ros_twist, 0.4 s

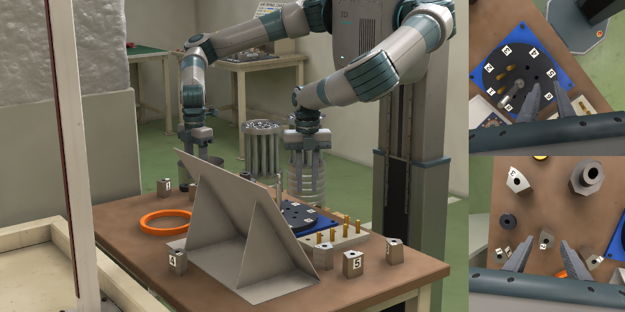R 559 -263 79, 0 0 -100, -9 100 0, 60. L 396 86 105, 1 0 -100, -85 52 -1, 29. Base. Camera 1532 1497 725, -51 -81 -28, -84 54 -3

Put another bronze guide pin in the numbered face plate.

right_twist: {linear: {x: 0.000, y: 0.001, z: 0.000}, angular: {x: 0.00, y: 0.00, z: 0.00}}
right_gripper: {position: 0.060}
left_twist: {linear: {x: -0.043, y: 0.205, z: -0.033}, angular: {x: 0.00, y: 0.00, z: 0.00}}
left_gripper: {position: 0.029}
cmd_vel: {linear: {x: 0.000, y: 0.000}, angular: {z: 0.000}}
